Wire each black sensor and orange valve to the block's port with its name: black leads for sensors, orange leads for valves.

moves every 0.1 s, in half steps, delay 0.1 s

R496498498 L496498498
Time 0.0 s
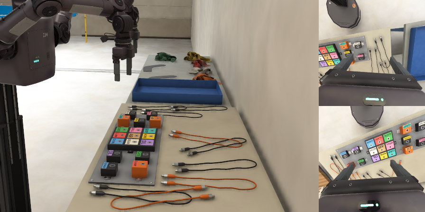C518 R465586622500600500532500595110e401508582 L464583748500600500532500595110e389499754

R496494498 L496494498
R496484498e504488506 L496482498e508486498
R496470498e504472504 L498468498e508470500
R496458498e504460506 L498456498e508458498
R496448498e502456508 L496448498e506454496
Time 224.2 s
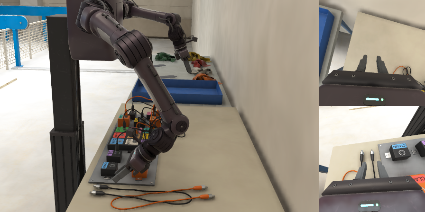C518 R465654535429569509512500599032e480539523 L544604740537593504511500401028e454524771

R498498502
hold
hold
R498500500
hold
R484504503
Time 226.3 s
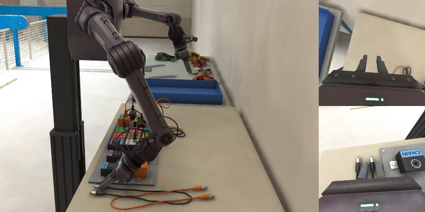C518 R452664537428569507510501599014e475547522 L544604740537593504511500401028e454524771

hold
hold
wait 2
R500470502
R500438504502500498500
R501414512507498488500
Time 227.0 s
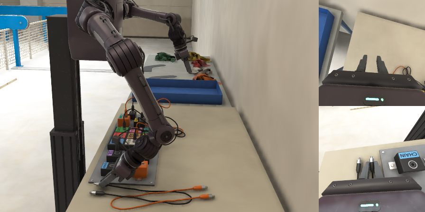C518 R453657537429570507510500599014e472543519 L544604740537593504511500401028e454524771

R501404522513498477500
R502414530520496461500
R504434534525492448500
R504450534526488440500
R506460532524488434500
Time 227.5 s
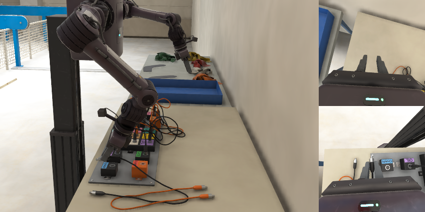C518 R454637545460590519499479598014e433524509 L544604740537593504511500401028e454524771

R508468532520488431500
R508474532516486431500
R508480532512486429500
R508488534510486429500e395448579
R508496532504486428500e441454558
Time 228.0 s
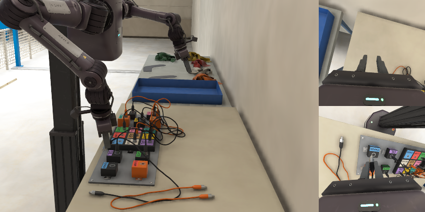C518 R457630554519593531470476592014e393510527 L544604740537593504511500401028e455524771

R508504528500488428500e485468521
R503512510495492446500e560474458
R498518504496496468500e633492410
R499522510499498482500e651526411
R499522514501498484500e622554438
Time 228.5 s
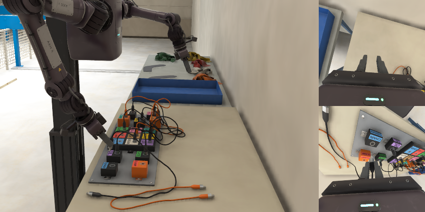C518 R459633559554578531457494590014e413507516 L544604740537593504511500401028e455524771

R497520512499498484500e598566460
R497518512499498482500e584574473
R497524514499500486500e573582483
R499538510500500492500e560582494
R502542504e542568501
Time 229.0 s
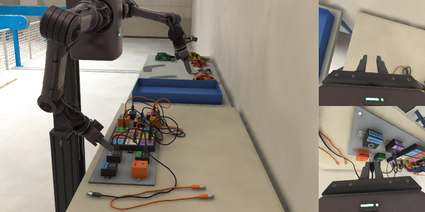C518 R459641562563571532455500589014e435527509 L544604740537593504511500401028e454524771

R502532502e524540503
R498520500e510524503
R496514500e506514502
R496510500e504512502
Re500502500
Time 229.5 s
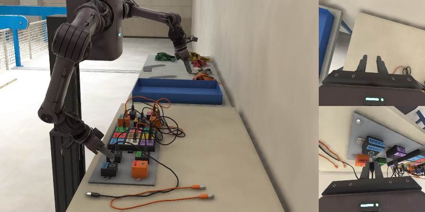C518 R459647562563571532455500589014e439535510 L544604740537593504511500401028e454524771

R500500500
hold
hold
R498504500
R496510500500500498500
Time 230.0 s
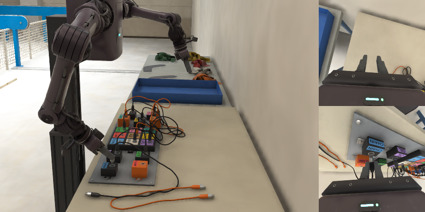C518 R459647562563571532455500589014e439535510 L544604740537593504511500401028e454524771

R496512498
R498512498502500496500e498518504
R498514500504500496500e496524506
R496514500502500496500e500524506
R500518500500500498500e500518504
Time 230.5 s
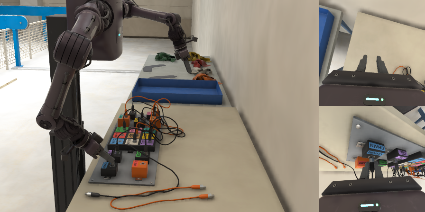C518 R459651562566567533455501589014e439541511 L544604740537593504511500401028e454524771

R500520500
R502524502
R502524502
hold
R500520500
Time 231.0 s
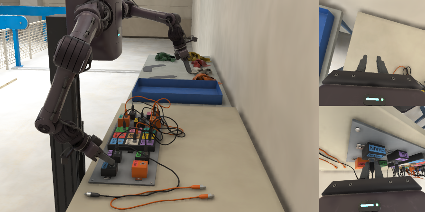C518 R459652562568566533455501589014e439543512 L544604740537593504511500401028e455524771

R498510500497500508500e492486497
R498500500495500512500e485466491
R498496500
hold
hold
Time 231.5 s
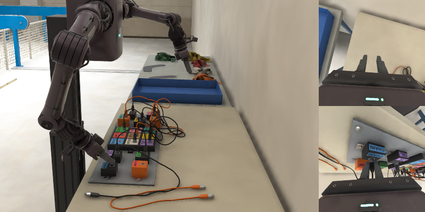C518 R459652562564570532455500589014e437539511 L544604740537593504511500401028e454524771

hold
hold
hold
R496498500500500500515
hold
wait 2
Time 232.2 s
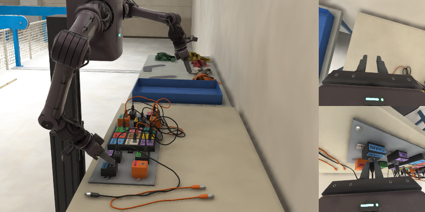C518 R459652562564570532455500589029e437539511 L544604740537593504511500401028e454524771

hold
hold
hold
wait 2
R481474489
R467448480
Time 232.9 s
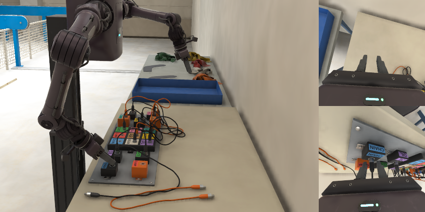C518 R458649561564570532455500589029e436537511 L544604740537593504511500401028e454524771

R478426473
R508416469498498498503
R548434467486486493500
R576458469471472484500
R579476475461462478500
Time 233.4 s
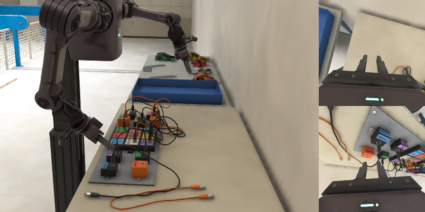C518 R465632553564570530446513583032e431513510 L544604740537593504511500401028e455524771

R565490480452458477500
R555496483448458475500
R549498483448458477500
R547500485448456477500
R547502487449456479500
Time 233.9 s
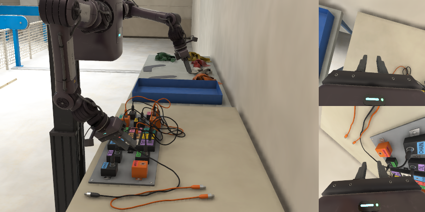C518 R482631548569568524428561533032e431511510 L544604740537593504511500401028e454524771

R547504489447458479500
R545504489447458479500
R543504487447458481500
R543506487445458483500
R541508489445458483500
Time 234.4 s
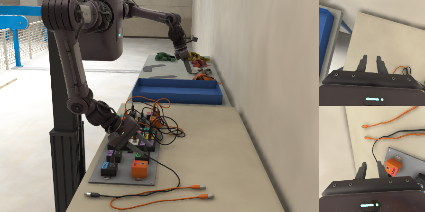C518 R494632545572567519437574476032e433515510 L544604740537593504511500401028e454524771

R541508489445458483500
R543510489443460484500
R543512487443460486500
R543514489443460488500
R545516489443460488500
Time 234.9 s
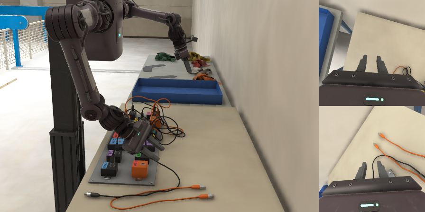C518 R507635542575565512468552421032e435522509 L544604740537593504511500401028e454524771

R545522489443460488500
R545526487441460490500
R549538487443464491500
R553550487451468493500
R540558492470480496500
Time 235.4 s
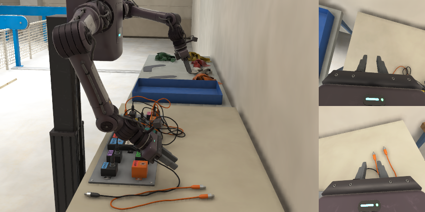C518 R521645539578562506504505400032e441535510 L544604740537593504511500401028e454524771

R524554495
R508532498
R500508500500500500500
hold
hold
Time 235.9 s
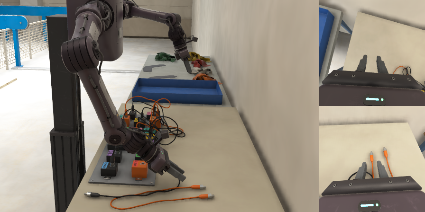C518 R524653538578562506507500400032e444543512 L544604740537593504511500401028e454524771

R526508502
R554518505500500498500
R559528506
R548536505
R528536502
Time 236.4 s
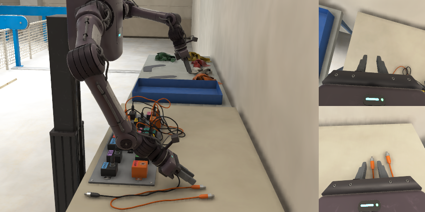C518 R536659539579561506507500400032e449551515 L544604740537593504511500401028e454524771

R510530501
R500516500
R498504500
hold
R498500500500500500468
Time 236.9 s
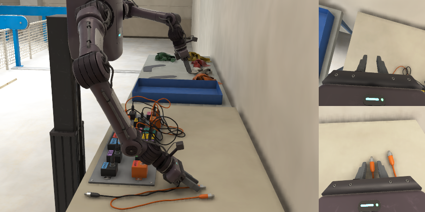C518 R538663539579561506507500400032e450555517 L544604740537593504511500401028e454524771

hold
hold
R498498500
hold
hold
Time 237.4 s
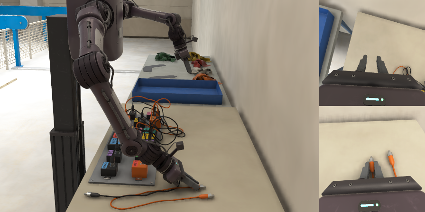C518 R538664539579561506507500400014e450555517 L544604740537593504511500401028e454524771

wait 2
R498470500
R492438502
R479416509502500506500
R461406516505500516500
R447412523510502533500
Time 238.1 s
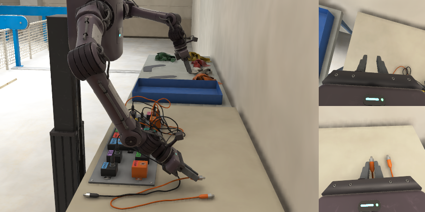C518 R535650541577564506507501400014e445539511 L544604740537593504511500401028e454524771

R440424528517504551500
R438440528518504559500
R437454526514506561500
R439466524512508565500
R437470522512510567500
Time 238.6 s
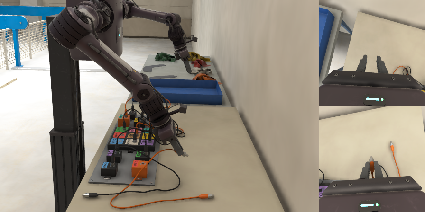C518 R517632549533593514496517401014e439524509 L544604740537593504511500401028e454524771

R437476522508512570500
R435482526504512572500e581558511
R439486526502512566500e585554517
R455494519501508552500e571538518
R463502518500506540500e565522518
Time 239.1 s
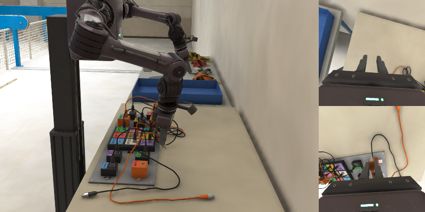C518 R503627554482597518478514404014e455535512 L544604740537593504511500401028e454524771

R467502516500506534500e565494516
R467504514498504532500e567482518
R457522517496504536500e576496527
R445546521495506542500e583516539
R457556517496504530500e564520536
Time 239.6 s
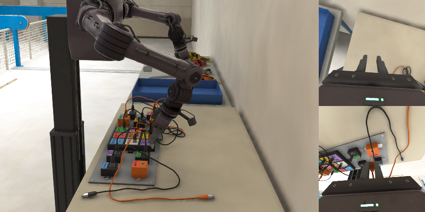C518 R493631559451585518470503405014e474535518 L544604740537593504511500401028e454524771

R478552507e538512524
R490538501e519506513
R494524498e515502509
R496514500e512500507
R498510500e512498507
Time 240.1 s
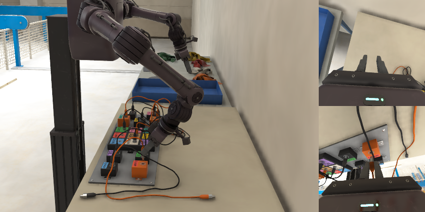C518 R488642560443580518469499405014e480536522 L544604740537593504511500401028e454524771

R500506500
R500502500
hold
hold
hold
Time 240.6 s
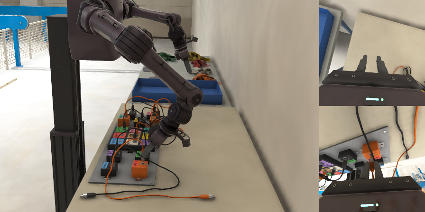C518 R488643560443580518469499405014e481536522 L544604740537593504511500401028e454524771

hold
hold
R498500498
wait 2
R498504498502500502500
R498510498502500504500
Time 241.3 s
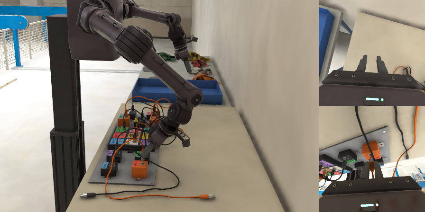C518 R488644560443580518469499405014e481536522 L544604740537593504511500401028e454524771

R498512498502500504500
R498510498500500504500
R498508500502500504500
R498508500502500504500
hold
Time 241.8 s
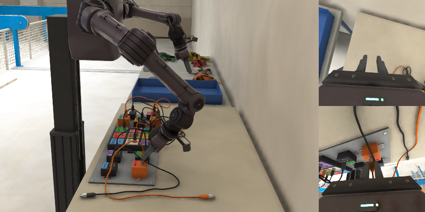C518 R488646560440577520469500405014e484539525 L544604740537593504511500401028e454524771

R498506498500500500500
hold
hold
R498510498
R496516498
